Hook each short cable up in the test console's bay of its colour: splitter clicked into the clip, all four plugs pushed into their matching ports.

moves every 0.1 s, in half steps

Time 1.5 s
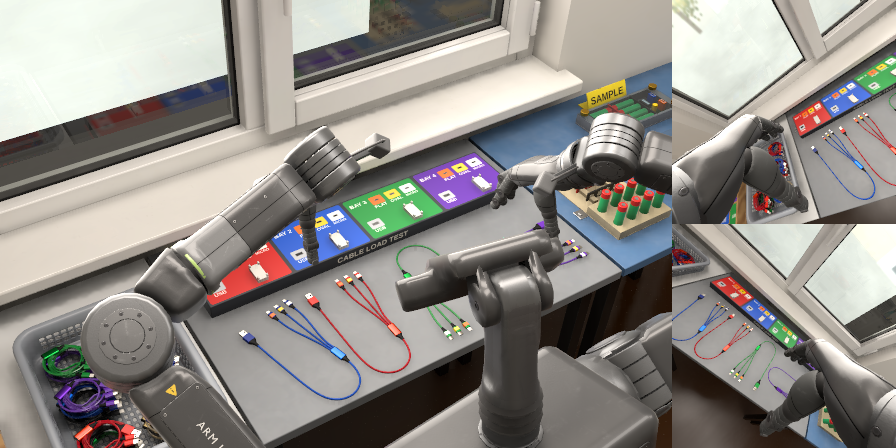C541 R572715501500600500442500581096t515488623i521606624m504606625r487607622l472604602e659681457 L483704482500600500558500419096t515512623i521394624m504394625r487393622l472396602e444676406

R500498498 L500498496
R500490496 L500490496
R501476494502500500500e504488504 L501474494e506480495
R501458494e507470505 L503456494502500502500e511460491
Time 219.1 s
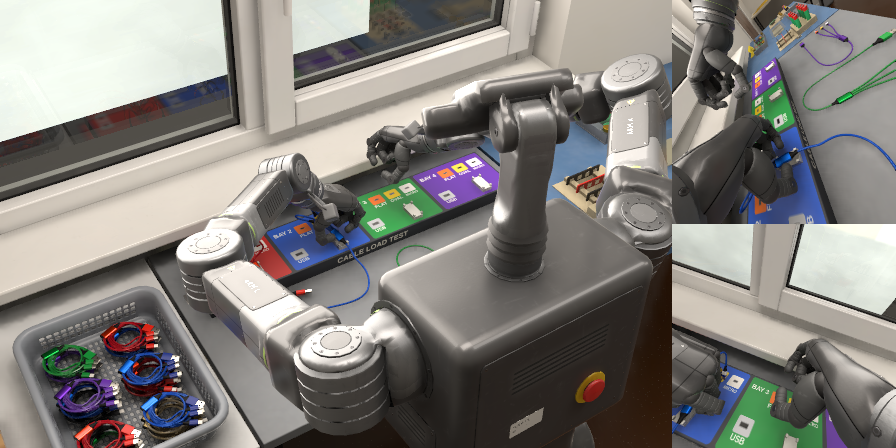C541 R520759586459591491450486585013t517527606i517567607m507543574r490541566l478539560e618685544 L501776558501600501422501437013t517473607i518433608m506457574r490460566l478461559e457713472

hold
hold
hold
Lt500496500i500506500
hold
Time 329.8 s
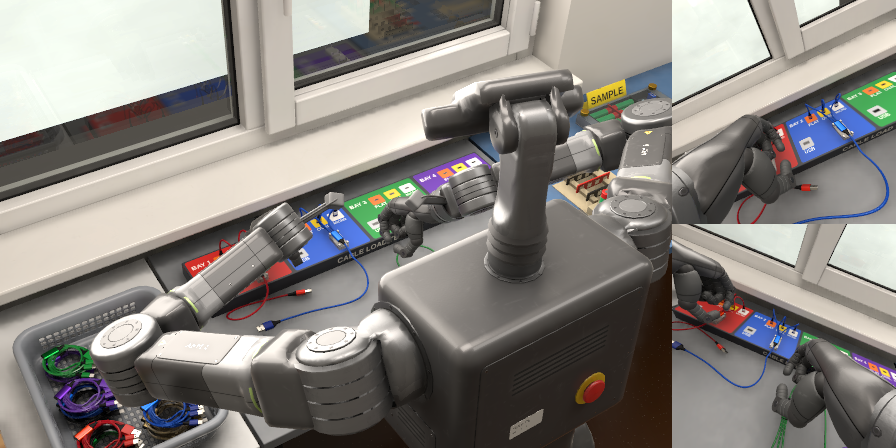C541 R525764538470594484449499586006t518532607i518562608m506543574r490540566l479539559e628702540 L479763531521595521551507415006t517468606i518438608m507457574r490460566l479461560e433723440

L465504359497502490500e449488368
L455504364495500490500e457476359
L450502376495500490500e469464362
L448500416497500492500e480462391
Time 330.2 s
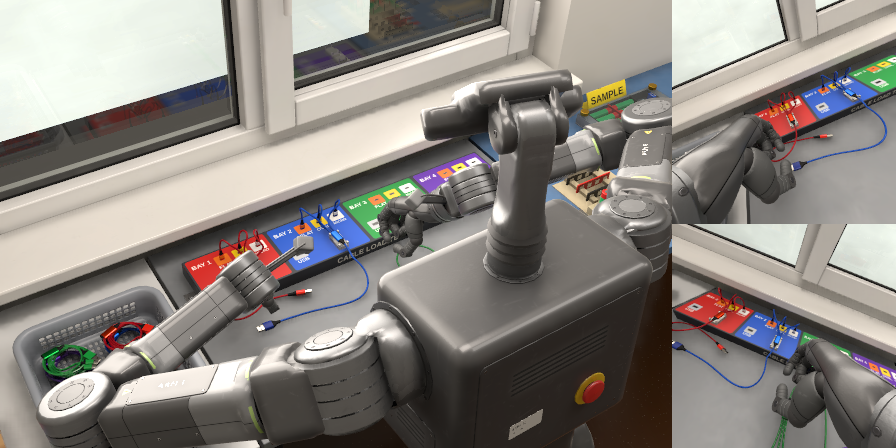C541 R525764538470594483449499586006t518532607i518562608m506543574r490540566l479539559e628702540 L469764504527594519552502415006t517468606i518438608m507457574r490460566l479461560e424718412

L450502458
L469500489
L488500497
hold
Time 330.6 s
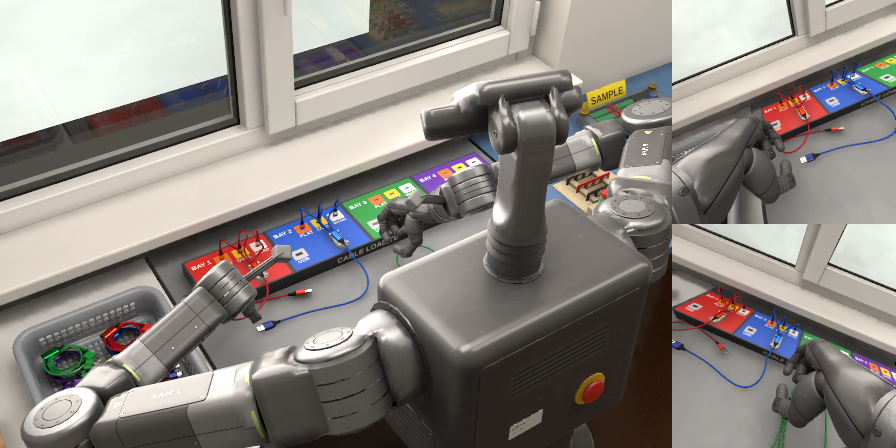C541 R525764538470594483449499586006t518532607i518562608m506543574r490540566l479539559e628702540 L464764502528594519552501414006t517468606i518438608m507457574r490460566l479461560e423714403

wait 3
L502500500
R502498502
L502500500
hold
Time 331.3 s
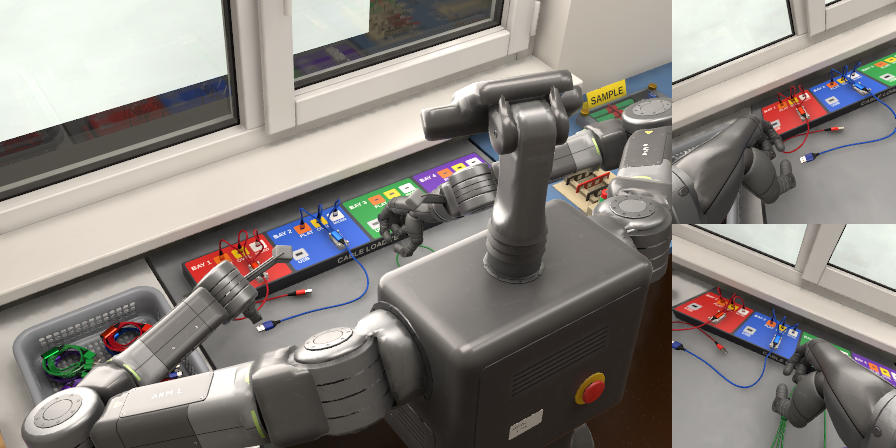C541 R525764539470594483449499586006t518532607i518562608m506543574r490540566l479539559e628702540 L464764502528594519552501414006t517468606i518438608m507457574r490460566l479461560e423714403

hold
hold
R472502483498502502500t500496500i500504500 L494502503508508495500
R441506465496502504500 L484504505515516493500
R411510448495502509500e406534523 L473510509527526489500
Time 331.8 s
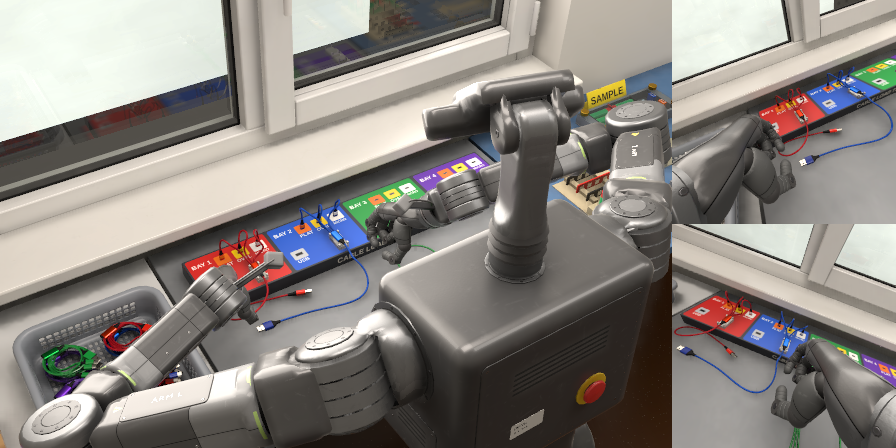C541 R517765534468593482450500587011t518529607i518565608m506543574r490540566l479539559e622704541 L462765503533592523545506411006t517468606i518438608m507457574r490460566l479461560e423714400

R396510439495504511500e389540518 L469514513535532487500
R389512432495504511500e378546509 L477528516537532485500
R389510432495504511500e379548497 L490538521531526487500
R387510432493504513500e380548487 L506542520522516494500
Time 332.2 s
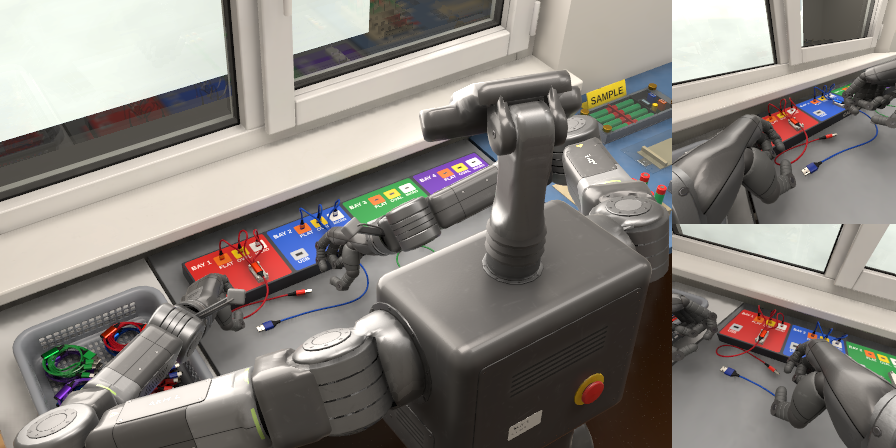C541 R493768521461590479452500588012t518528607i518566608m506543574r490540566l479539559e598713544 L459772507547581534527523407006t517468606i518438608m507457574r490460566l479461560e423713396

R392512436493504513500e385546477 L516534517
R396520437495504513500e394548466 L517520506
R408530444495504511500e408546460
R442542463e444542465 L504498500
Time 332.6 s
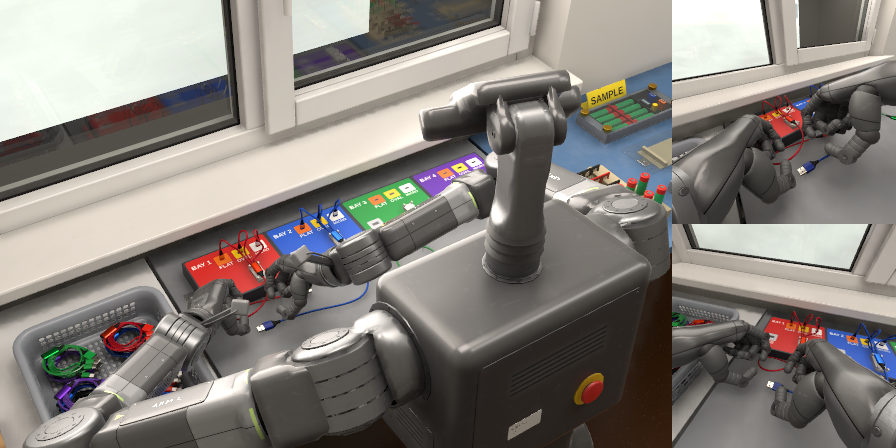C541 R472773509454585476455500589012t518528607i518566608m506543574r490540566l479539559e576722538 L461776509548580535526525407006t517468606i518438608m507457574r490460566l479461560e424717398

R481546486e482532480
R500530500500502502500e499518490
R504512502
hold
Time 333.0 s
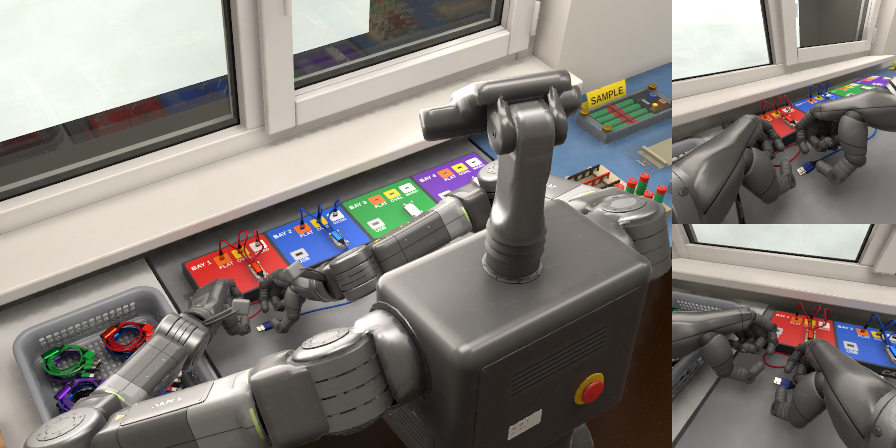C541 R471778508453585477455500590012t518528607i518566608m506543574r490540566l479539559e573727535 L461776509548580535526525407006t517468606i518438608m507457574r490460566l479461560e424717398

hold
hold
hold
hold
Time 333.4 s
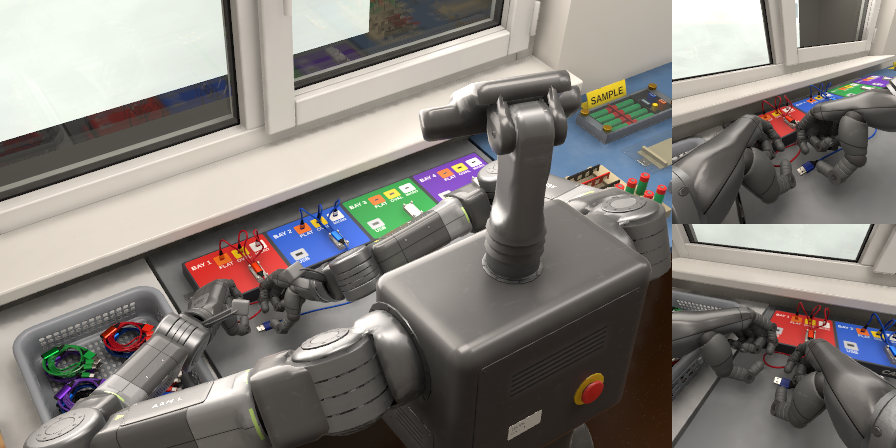C541 R471779508453585477455500590012t518528607i518566608m506543574r490540566l479539559e573727535 L461776509548580535526525407006t517468606i518438608m507457574r490460566l479461560e424717398

R504498502 L504496500
hold
L502496500
hold
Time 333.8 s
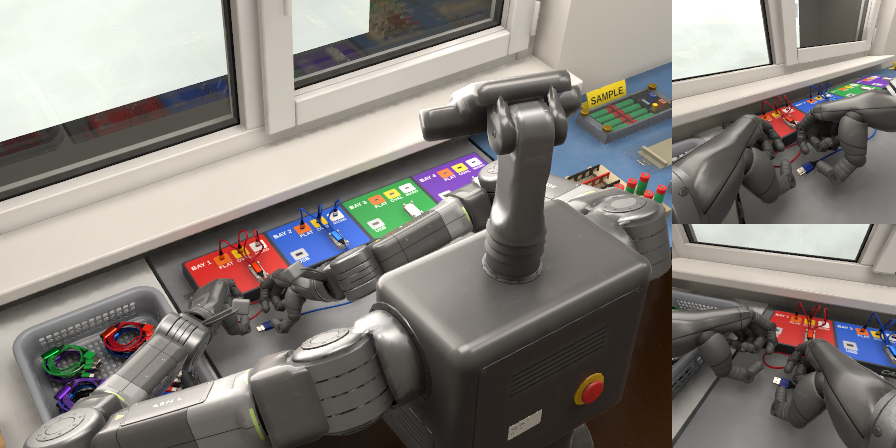C541 R471779508453585477455500590012t518528607i518566608m506543574r490540566l479539559e574727535 L461775509548580535526525407006t517468606i518438608m507457574r490460566l479461560e424717398

hold
hold
R500504504t499497500i499503500 L517512506t500496500i501505500
R499514510 L531526513
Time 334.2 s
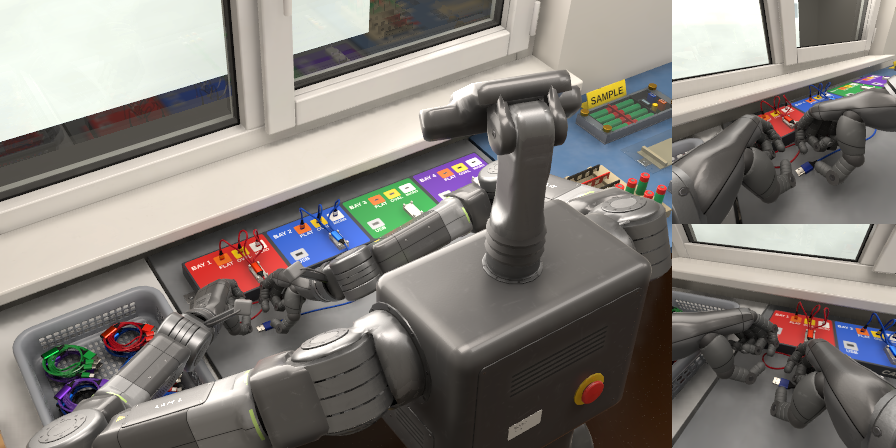C541 R471779509453585477456500590014t517527607i517567608m506543574r490540566l479539559e574727535 L463777510548580535526525407003t517466607i518440608m507457574r490460566l479461560e424719399

R497526514 L536540515i500505500
R497530514 L525542512t500498500i500505500
R499528508 L515534507t500498500i500505500
R500522502 L506522501i501505500
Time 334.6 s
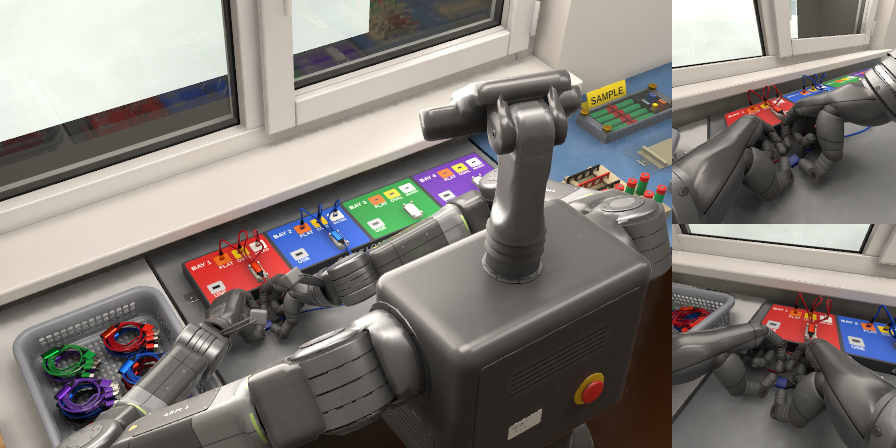C541 R470786511453585477455500590016t517526607i517569608m506543574r490540566l479539559e574730533 L467785512548580536526525407000t518462606i519446608m507457574r490460566l479461560e428728401

R502516498 L502510498500500500500t500498500
R502514498 Lt499499501
Ri500499500r499501500e498502500 Lt499498501
hold
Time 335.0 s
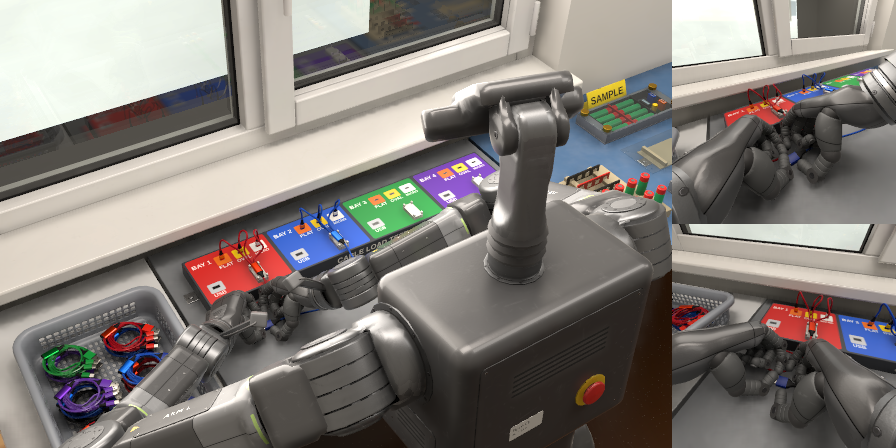C541 R470786512452585478455498589016t517525607i517569607m506543574r490540566l479539559e574731533 L467785512548580536526526407000t519459605i519448609m507457574r490460566l479461560e428728402

Lt499498501
Ri499499501 Lt499502501
Lt499497498i501508495m500500499r500500499l500500499
Ri499498502 Lt500491495i502513491m500500497r500500497l501500497
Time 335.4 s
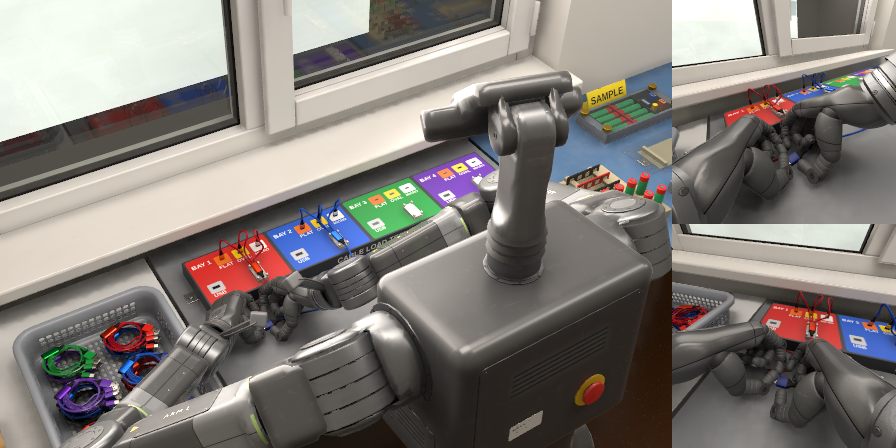C541 R470786512452585478455498589016t517525607i517569607m506543574r490540566l478539559e574730533 L467785512548580536526525407000t519459605i519448608m507457573r490460565l479461559e428728402

Lt501487493i503516489
Li503515490m500500497r500500497
L502504500t501487492m500500497r500500497l501500497
Rr501500500 Lm500500497
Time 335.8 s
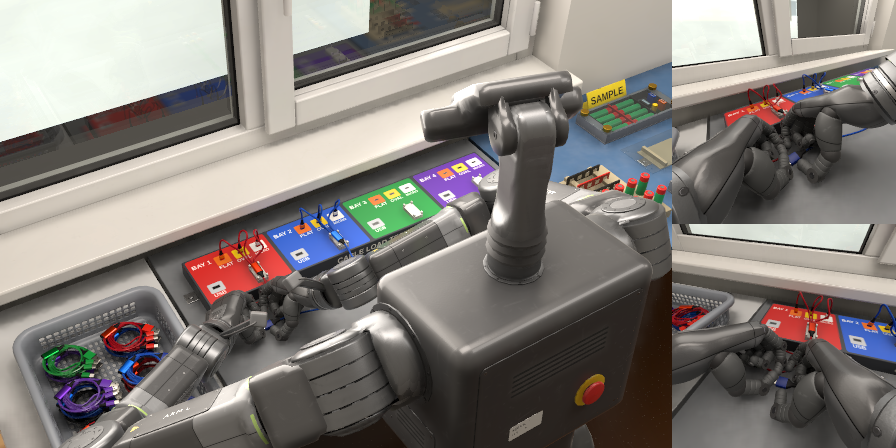C541 R470786512452585478455498589016t517525607i517568607m506543574r490540566l478539559e574730533 L467785512548580536526526407000t519459605i520449607m507456569r490460562l479461556e428728402

Lm500500497r500500497
Lt501490494i502511492m500500497r500500497l500500498
Lt500495497i501506496m500500497l500500498
Lt499500500i500501499m500500497r500499497l500500498
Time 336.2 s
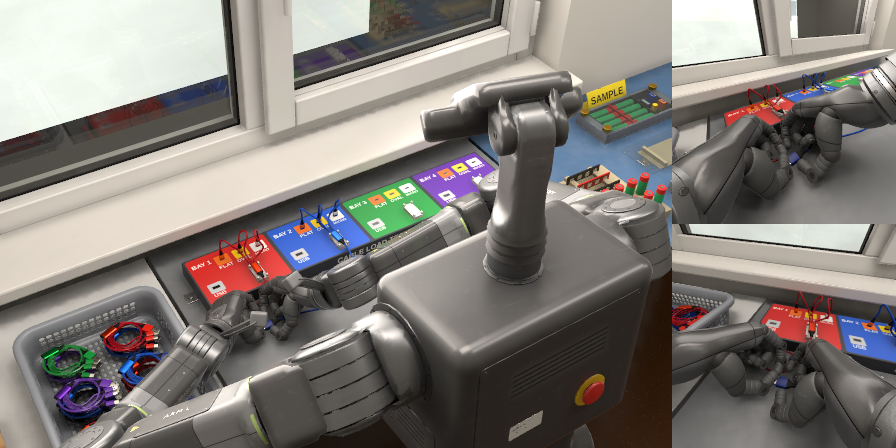C541 R470786512452585478455498590016t517525607i517568607m506543574r491540566l479539559e574730533 L467785512548580536526526407000t519459605i519449607m507456566r490460558l479461553e428728402

Lt499501500i500500499m500500497l500499498
Rr499500501 Lt499502500m500499499r499498500l500499500
Lt500497498i502505497m500499502r499499502l500499501
Lt501492495i503510493
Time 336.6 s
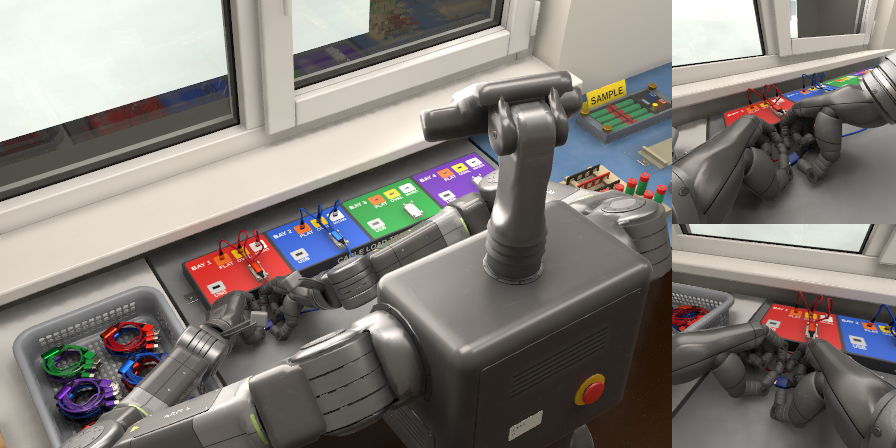C541 R470786512452585478455498590016t517525607i517568607m506543574r490540566l478539559e574730533 L467786512548580535526525407000t519459604i521448607m507456565r490458558l479460553e428728402

Lt501489493i503513491m500500501r500499500l500499500
Ri499500502 Lt501490494i502512492m500500498r500499498l500499498
Lt500494497i501507496m500500497
Lt499499500i501502499r500499498l500499498
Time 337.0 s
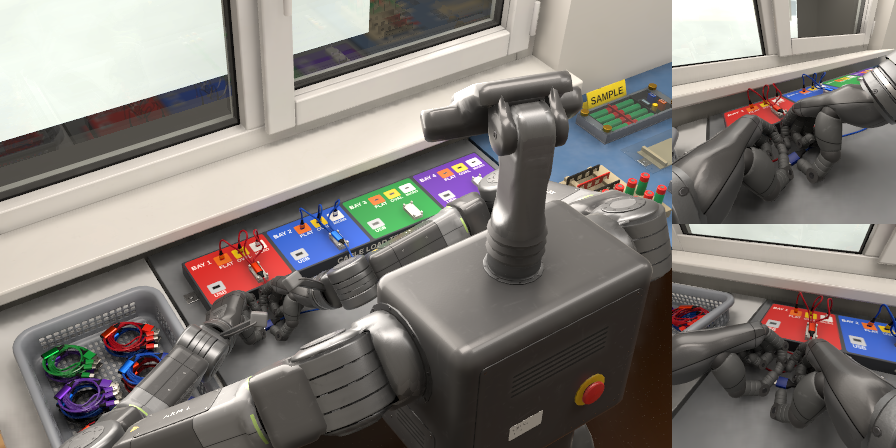C541 R470786512452585478455498590016t517525607i517568608m506543574r490540566l478539559e574730533 L467785512548580536526525407000t519459604i522449606m507455564r490458557l478459551e428728402

Lt499502501i500499501m500499497r500499498
Rt501504500i500500501 Lt499503501m500500501r500499500l500500501
Rt501505499 Lt499499499i499503498m500501503r500501502l501501502
Rt501505500i500500501 Lt500493496i501509494
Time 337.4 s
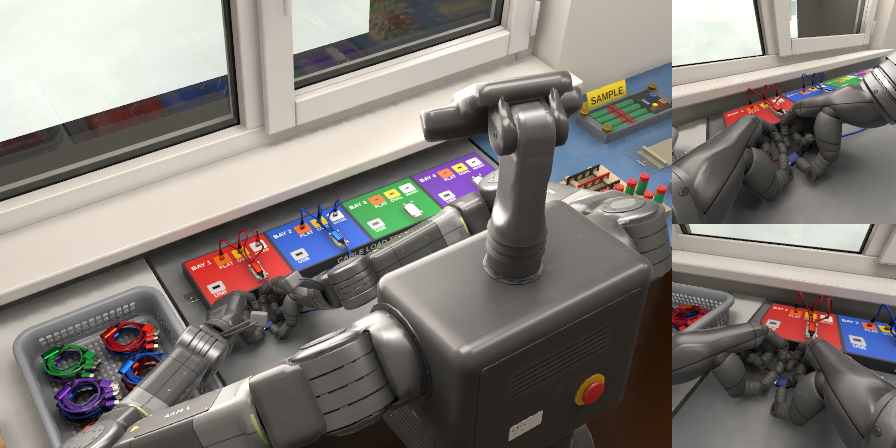C541 R470786512452585478455498590012t517529606i517569607m506543574r490540566l478539559e574730533 L467786512548580535526525407000t518459603i520448607m507456565r490457557l478459552e428728402

R504510496i500500501 Lt501489494i502512491m500500501r500501501
Rt500498500i500499500 Lt501490494i503511492m500499498r500499499l500499499
Rt500506497i501491497m500500498r500500498l501500499 Lt500495497i502506496m500500497r500499498l500499498
Rt502517491i503481491m500500497r500500497l500500497 Lt500500499i501502499m500500497r500499498
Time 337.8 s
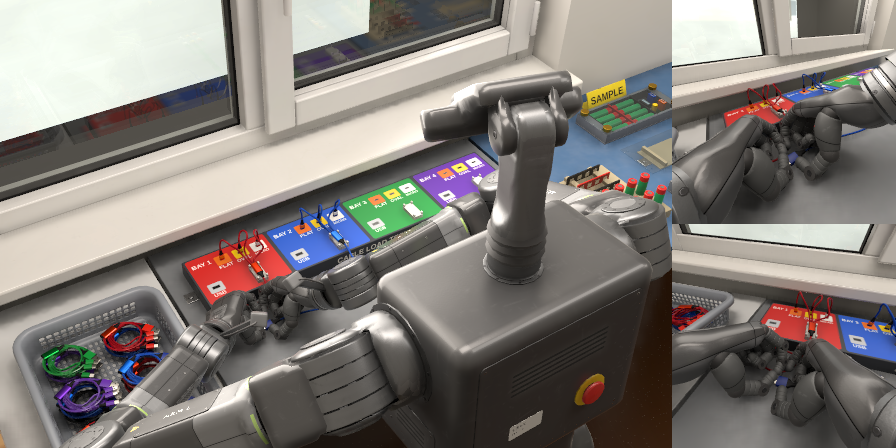C541 R470787512452585478456498590010t518531606i518567606m506544573r490540566l479540559e574730533 L467786512548580535526525407000t519459603i522449605m507456563r490457557l478458551e428729402

Rt503526485i505474485m500500497l501500497 Lt499503501i499498501m500499498r500499498l500499498
Rt503524486i504477487m500500497r500500497 Lt499503501i497497502m500499501r499500500l500500501
Rt503524486i504478488m500500497r500500497l501501498 Lt499499500i499502499m500500504r500501502l501501503
Rm500500497l501500498 Lt500494497i501509495
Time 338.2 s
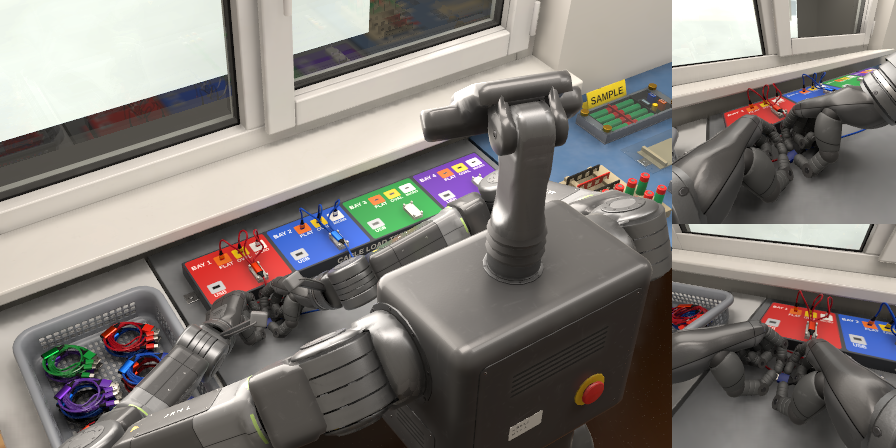C541 R470787512453585478455499590003t519535605i519563605m506544569r490540562l479540555e574730533 L467786512548580535526525407000t518460603i520448607m507455564r490457557l478459552e428728402

Rt503524484i504477487m500500497r500500497l500500498 Lt501490494i503512491m500500501l501501501
Rt503524482i505476485m500500497r500500497l500500498 Li503511492m500500499r500500499l500500499
Lt501493496i503508495m500500497r500499498l500499498
Rt503525481i505475484m500500497r500501497l500501498 Lt500497499i501503499m500500497r500499498
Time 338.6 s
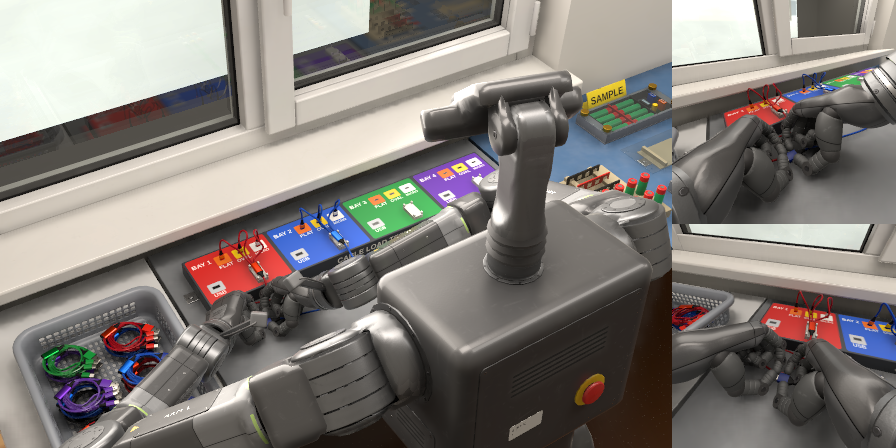C541 R470786512452585477455499589002t518536606i518563606m506544566r490540559l479540553e574730533 L467786512548580535526525407000t518460603i520449605m507455563r490457557l478459552e428728402

Lt499508503i500494503m500501503r500501502l501501502
L489488491t499504503i500495503m499501512r500503510l501503508
R502508498i505474484m500501498r500501499l500501499 L470470483t499505503
R502492500500498496500 L451444491489490509500t500502502i500500501
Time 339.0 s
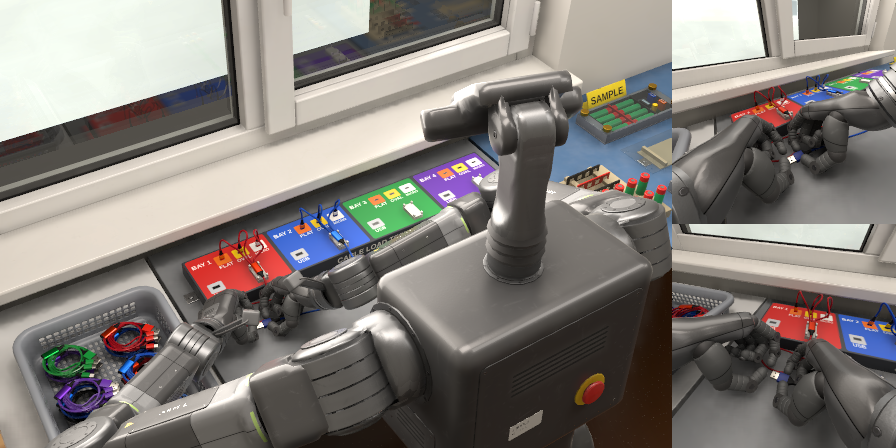C541 R470787512453585477455499589002t519536606i519563606m506544563r490541557l478541552e574730533 L463782510547581535527525407000t517464606i520444608m506457574r490460565l479461559e426725400

R505470506503494494500 L444426505474478521500t500500501i500502500
R505444516511482489500t503526479i505474482r500501499e494440527 L453426514468474525500t500498501e486464521
R508426525521470484500e493412535 L467444515472476523500t500497500i500502500
R509432531530460479500e489404533 L483468510481484516500t500497500
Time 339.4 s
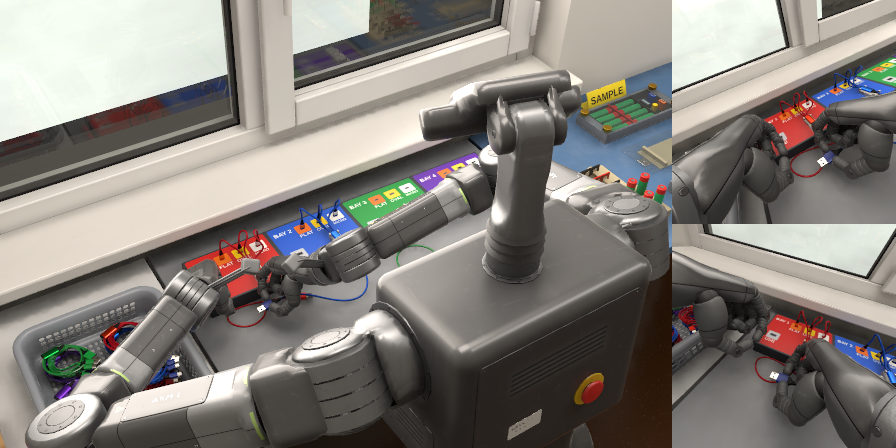C541 R471776515464591480442495581003t519536607i519562607m506545563r490542556l478542551e573720538 L453770512528593524540512409000t517463606i520447608m506456575r490460566l479461559e424717403

R511448529536456477500e488410525 Lt500497500
R511462529540454476500e490416517 Lt500497500
R511466529540452478500e491422511 Lt500496500
R513472529540452478500e491430507 L502498500t500498498i500503498m500500499r500500499
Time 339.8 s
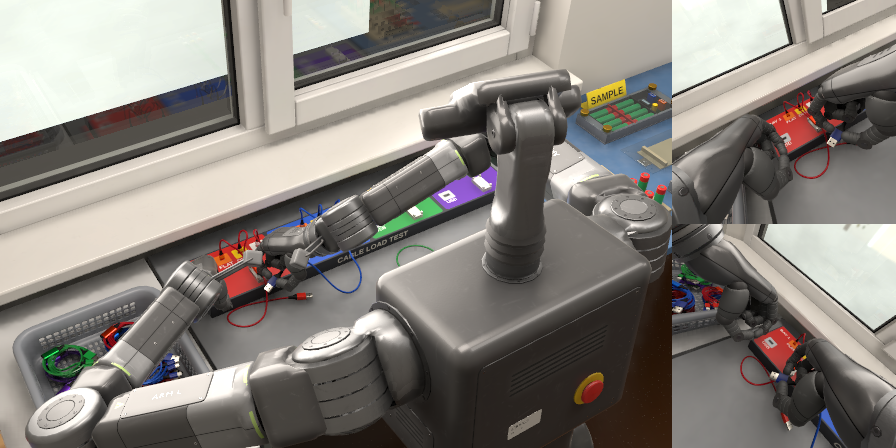C541 R474768522484599499417487555002t519536607i519562607m506545563r490542556l478542551e571702542 L452769512527594523541511409000t517459607i520447609m506456575r490460566l479461559e423717405

R515476531540452480500e494434505 Lt501492495i501509494m500500497r500500497l500499498
R515478533543452484500e496440502 Lt502488492i502513491l501500497
R515482533545452486500e502448502 Lt501493496i501507495m500500497r500500497l501499497
R517486535545452490500e510460503 Lt501498498i500503498m500500497r500500497l501499497
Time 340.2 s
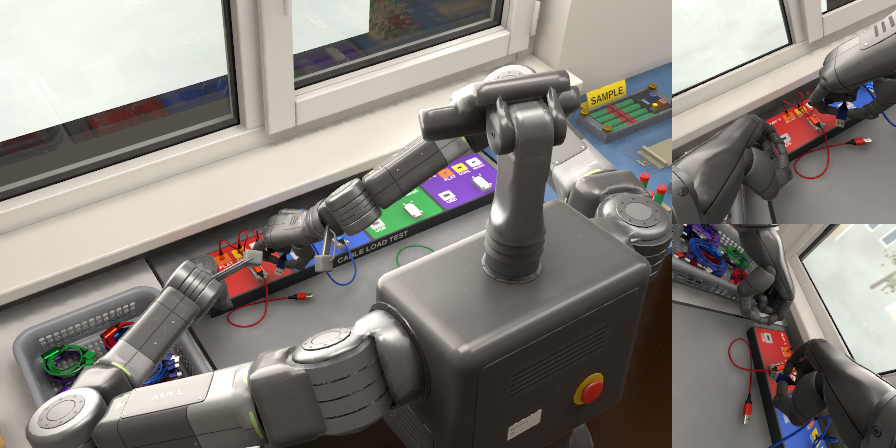C541 R477765530492596526403487519002t519536607i519562607m506545563r490542556l478542551e571690543 L452769512527594523541511409000t517459606i519448608m506456571r490460563l479461556e423717405

R518488539544454496500e518468504 Lt501500499i500501499m500500497r500500497l500500498
R520494542544452502500 Lm500500497r500500497l500500498
R522498542545452506500 Lm500500497r500499498l500499499
R522502544543452508500 Lt500499500
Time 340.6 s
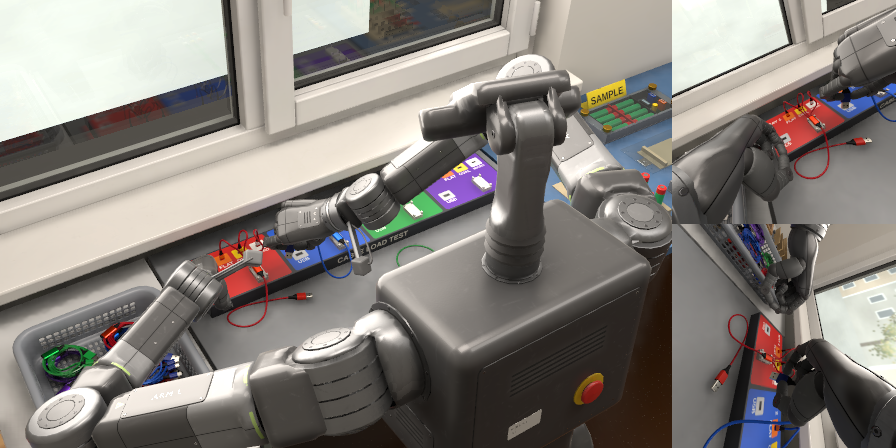C541 R480763540478584550403486481002t519536607i519562607m506545563r490542556l478542551e577686544 L452769512527594523541511409000t518460605i519448607m506456567r490460560l479460554e423717405

R522506546543452510500 Lm501500500
R516516547537460511500 Lm500500501r499499500l500500501
R510530541527470510500 Lm500500501r499499501
R503536530516482504500
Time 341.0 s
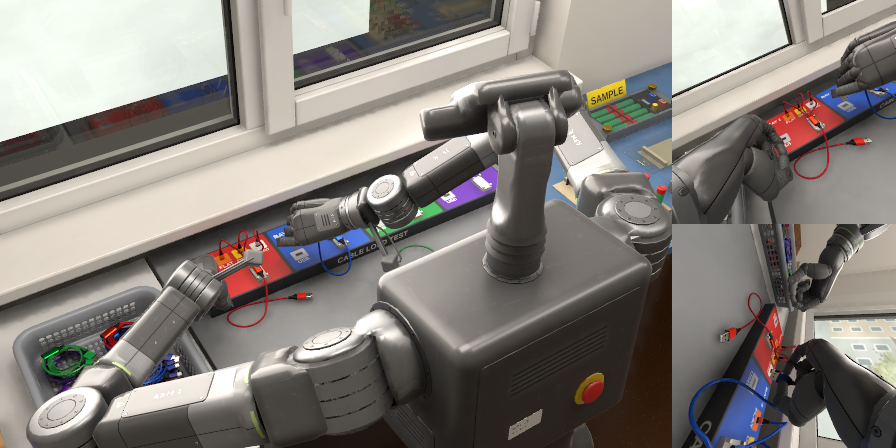C541 R482767549459569560412488453002t519536607i519562607m506545563r490542556l478542551e588694546 L452769512527594523541511409000t518460606i519448607m506456568r490459560l479459555e423717405

R498538520506492501500t503527478i506473481r499501500
R495526511
hold
hold
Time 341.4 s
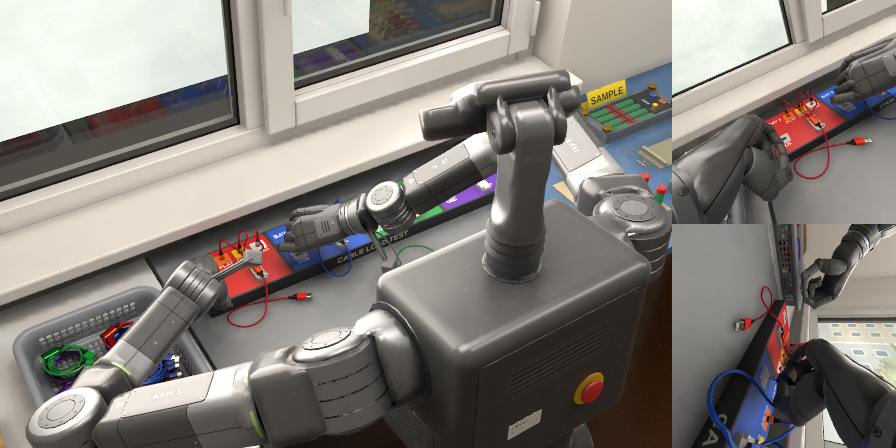C541 R481772551457568560413489451002t519536607i518562607m506545563r489543556l478542551e588701546 L452769512527594523541511409000t518460606i519448607m506456568r490458561l478459555e423717405

hold
Lt500498500
hold
Li500502499
hold
R500496498
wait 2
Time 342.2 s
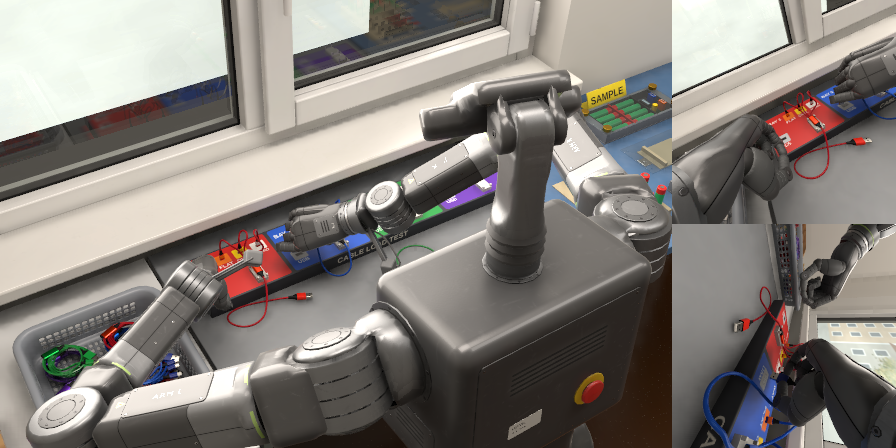C541 R481772551457568560413488451002t519536607i518562607m506545563r489543556l478542551e588701546 L452769512527594523541511409000t517460606i519448607m506456568r490458561l478459555e423717405

hold
R506504499499498494500
R510508501499496488500
R508506503499496490500
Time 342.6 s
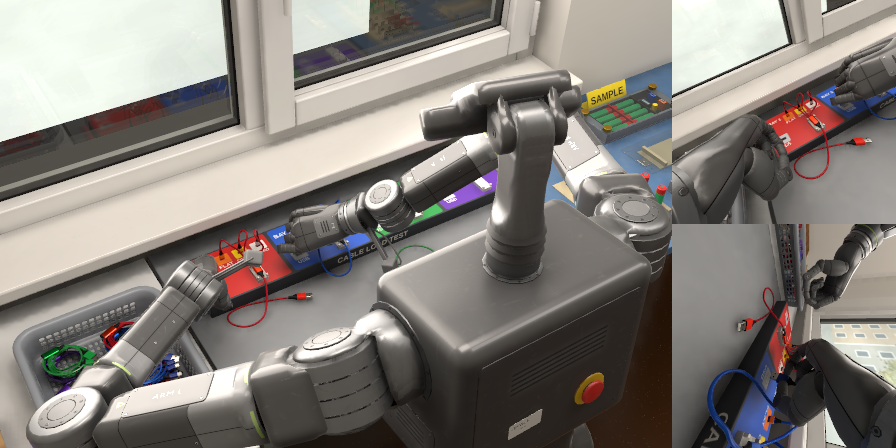C541 R482773551459570559414492450002t519536607i518562607m506545563r489543556l478542551e587698546 L452769512527594523541511409000t517460606i519448607m506456568r490458561l478459555e423717405

R504504502
R504502502
R504500504
R505500506
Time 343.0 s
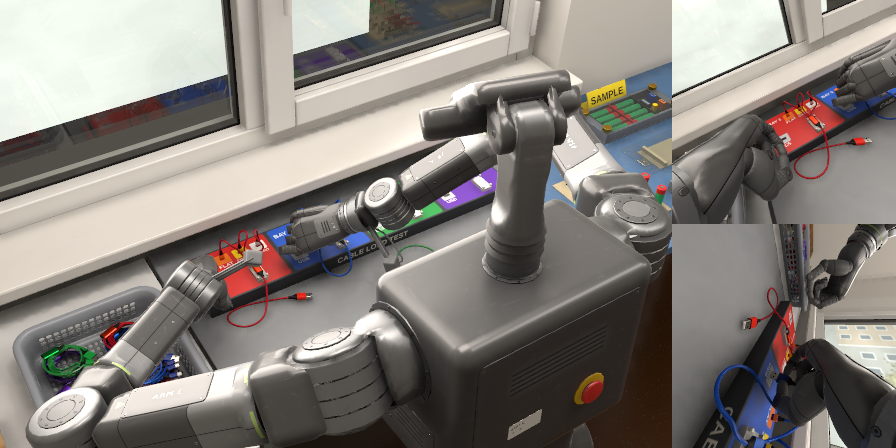C541 R482774552460571558414493449002t519536607i518562607m506545563r489543556l478542551e586697546 L452769512527594523541511409000t517460606i519448607m506456568r490458561l478459555e423717405

R503500506
R503500506504500500500
R502500502510500499500
R502500496518500498500
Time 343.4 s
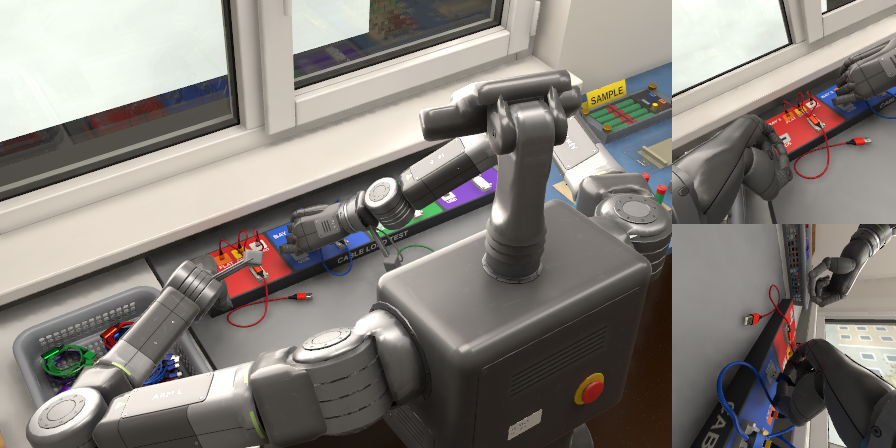C541 R482774553460570560414494449002t519536607i518562608m506545563r489543556l478542551e586697546 L452769512527594523541511409000t517460606i519448607m506456568r490458561l478459555e423717405

R501502490522498496500e480492498
R501502490522498496500e480494498
R503504488518498498500e484498498
R503504490510500499500e490502497
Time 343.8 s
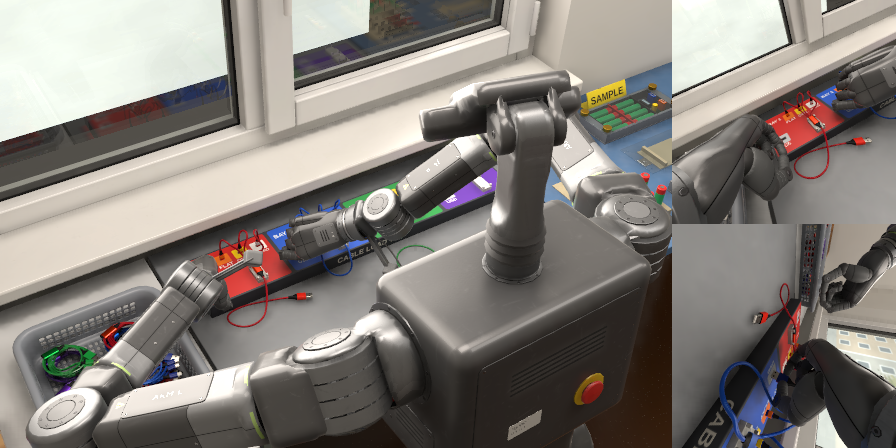C541 R482774552461560570414505449002t519536607i518562608m506545563r489543556l478542551e583696545 L452769512527594523541511409000t517460606i519448607m506456568r490458561l478459555e423717405

R503502494504500500500
hold
hold
hold
R504506498496500502500
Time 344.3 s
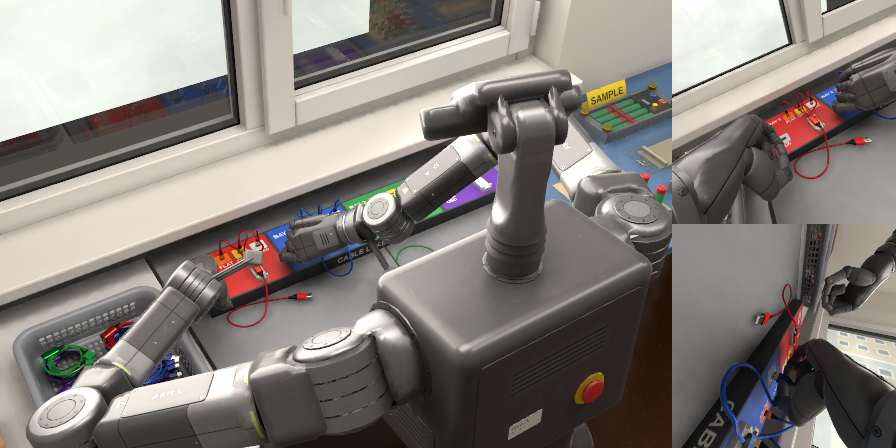C541 R482774552461559571414506449002t518536607i518562608m506545563r489543556l478542551e582696545 L452769512527594523541511409000t517460606i519448607m506456568r490458561l478459555e423717405

R506510497495500507500
R506514497493500509500
R508516497495500507500
R508516499496500504500t505527478i507471479
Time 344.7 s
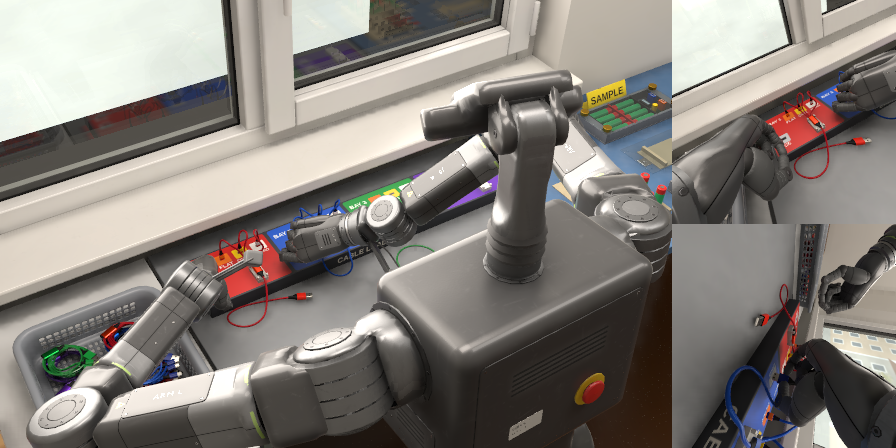C541 R482775551458559570414500449002t516537606i518563608m506545563r489543556l478542551e586701545 L452769512527594523541511409000t517460606i519448607m506456568r490458561l478459555e423717405

R506516499
L502498500
hold
hold
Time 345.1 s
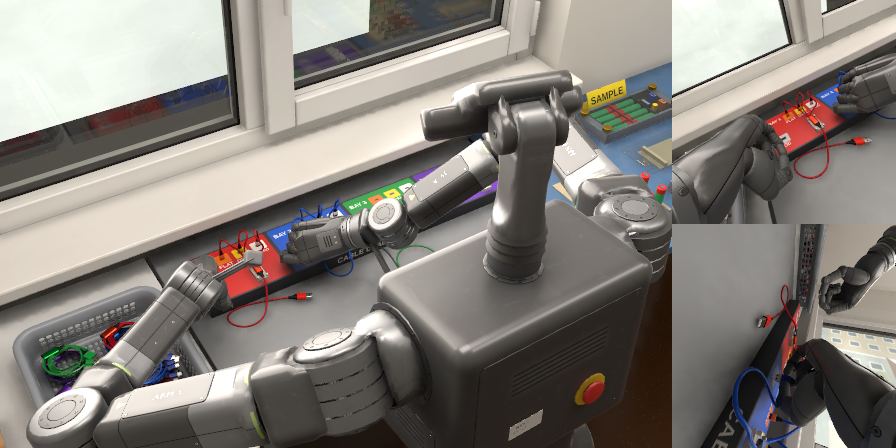C541 R482775551458558569414498449002t516537606i518563609m506545563r489543556l478542551e586703545 L452769512527594523541511409000t517460606i519448607m506456568r490458561l478459555e423717405

R504502502t505524482i506473481m500500501
R502496502t504513491i504482490m500499505r500499504l501499503
R500492502502500500500t502499499i501495497m500498508r501498508l501497505
R498488502508500503500t502494501i500500499m500500507r500498506l500498504
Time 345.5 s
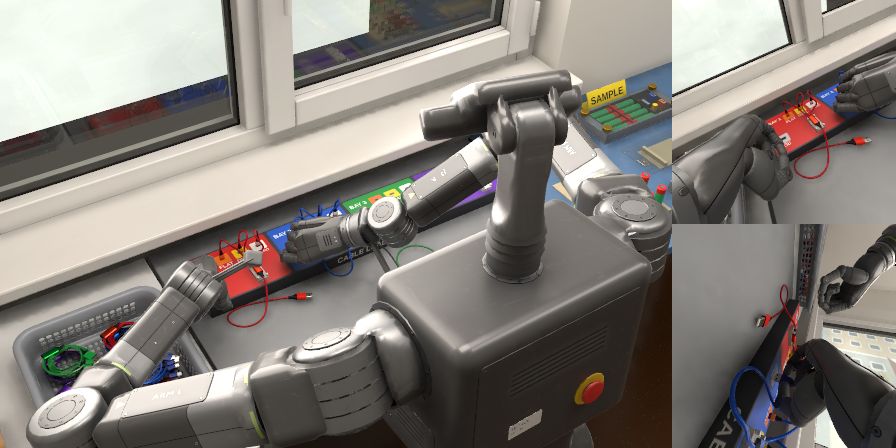C541 R482775552458559569414499449002t517536606i518562608m506543567r490541560l478540554e586702545 L452769512527594523541511409000t517460606i519448607m506456568r490458561l478459555e423717405

R498486500511500505500t501494501m500500506
R498484498511500505500t500495500i500503500m500500502r500500502l500500502
R498482498511500505500t500498499i500501500m500500502
R498484498508500503500m500500502r500500502
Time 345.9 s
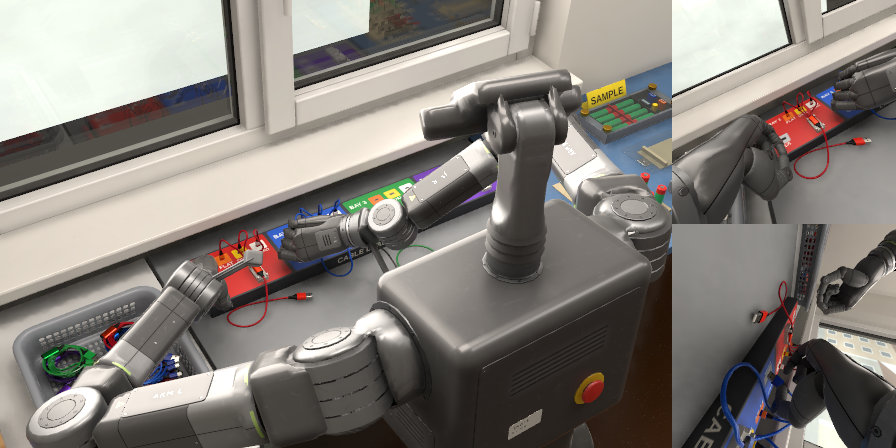C541 R481772552456552573414500449009t518530606i518563607m507543572r490541564l478539557e587703545 L452769512527594523541511409000t517460606i519448607m506456568r490458561l478459555e423717405

R498490500506502501500t500501500r500500502l501500502
hold
hold
Rl500500501
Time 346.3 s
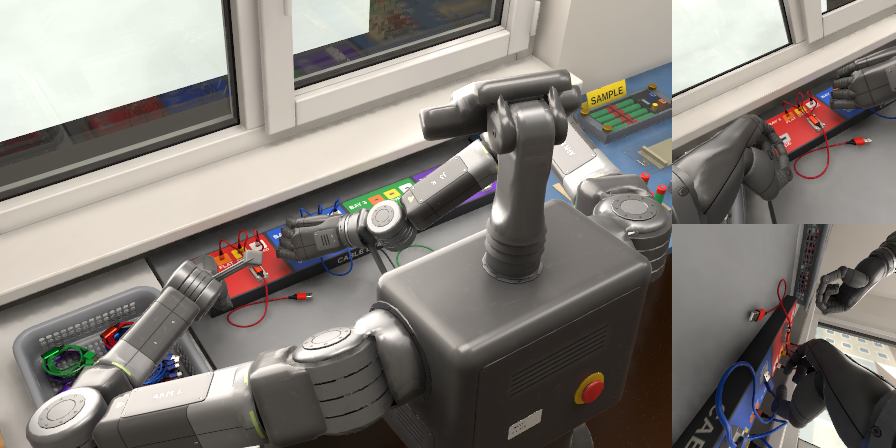C541 R481771552457550575414501450008t518531606i518563607m507543574r490541566l479539559e586702545 L452769512527594523541511409000t517460606i519448607m506456568r490458561l478459555e423717405

hold
hold
hold
hold
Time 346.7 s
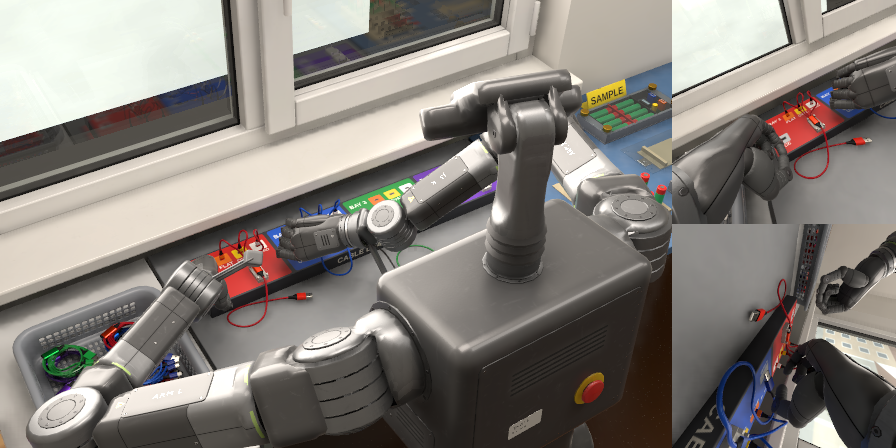C541 R481771552457550575414501450007t518531606i518563607m507543574r490541566l478539559e586702545 L452769512527594523541511409000t517460606i519448607m506456568r490458561l478459555e423717405

hold
hold
hold
hold
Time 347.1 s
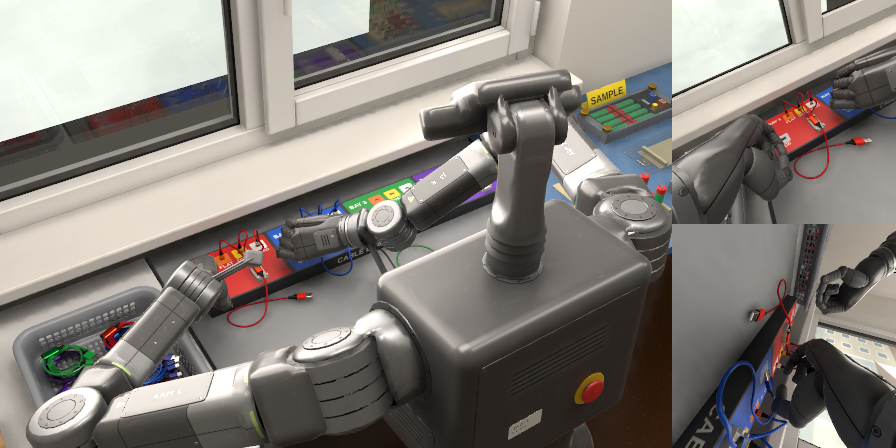C541 R481771552457550575414501450007t518531606i518563607m507543574r490541566l478539560e586702545 L452769512527594523541511409000t517460606i519448607m506456568r490458561l478459555e423717405

hold
hold
hold
hold
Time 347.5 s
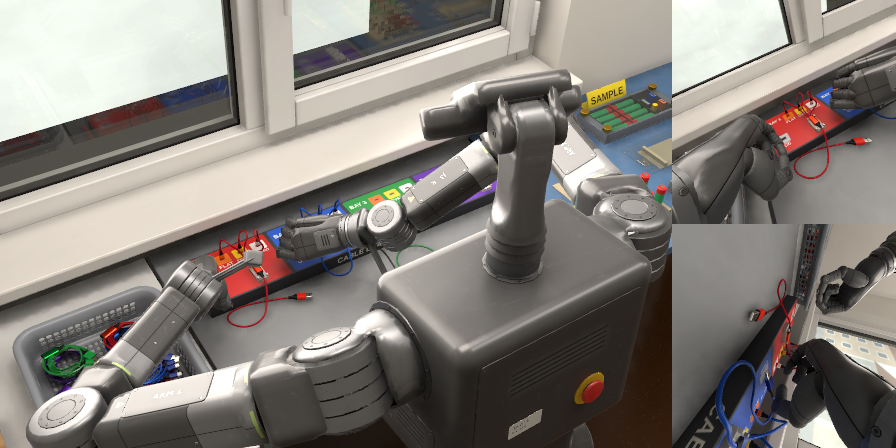C541 R481771552457550575414501450007t518531606i518563607m507543574r490541566l478539560e586702545 L452769512527594523541511409000t517460606i519448607m506456568r490458561l478459555e423717405

hold
R504478498t499497500i499503500
R508458495494502501500e505458506
R520450498477512494500
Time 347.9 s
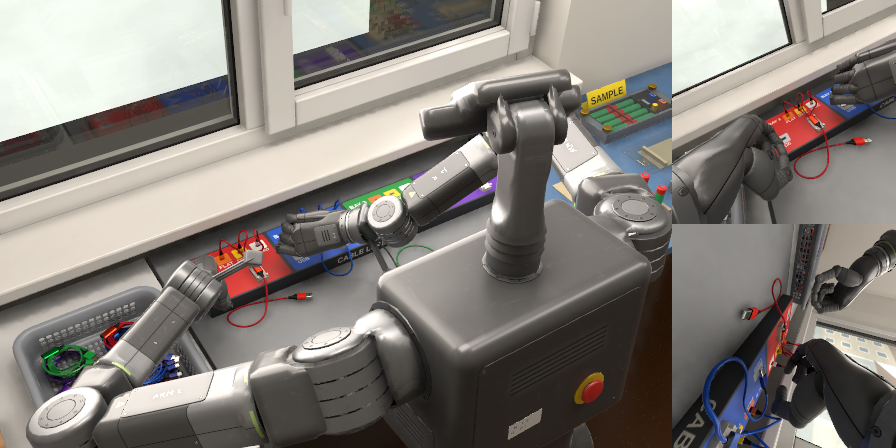C541 R481767552457551575413500450010t517529606i517565607m507543574r490541566l478539560e586699546 L452769512527594523541511409000t517460606i519448607m506456568r490458561l478459555e423717405

R530458503461520488500t500499500
R535464507449526487500
R537476509444528485500
R539480510444530483500
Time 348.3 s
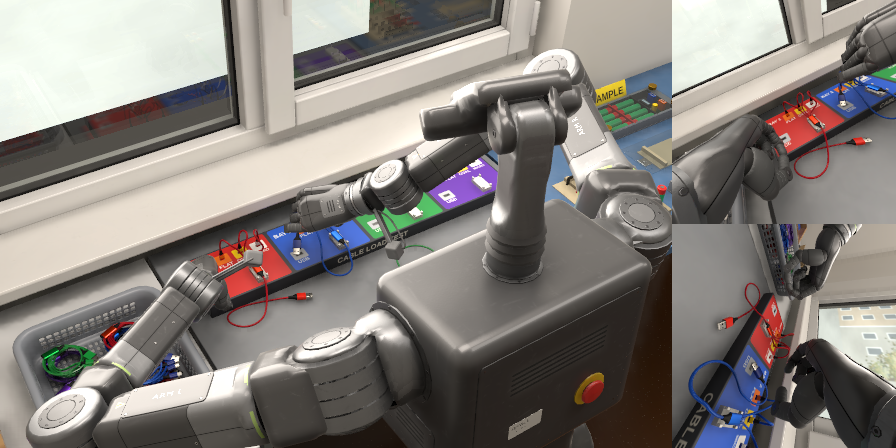C541 R488761552474576559406494466012t517528606i517566607m507543574r490541566l478539560e588682546 L452769512527594523541511409000t517460606i519448607m506456568r490458561l478459555e423717405

R535482511446528483500
R527486508461522488500
R518490504473514492500
R514494503481510494500
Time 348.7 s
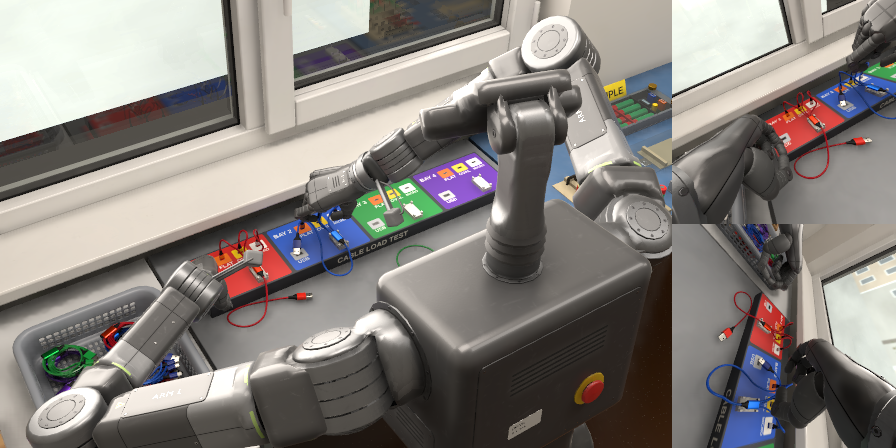C541 R495759553489592537402495483012t517528606i517566608m507543574r490541566l478539560e585667542 L452769512527594523541511409000t517460606i519448607m506456568r490458561l478459555e423717405

R513494505484510496500
R514494505484510496500
R514494505484510496500e478466482
R513492505486508495500e491478489
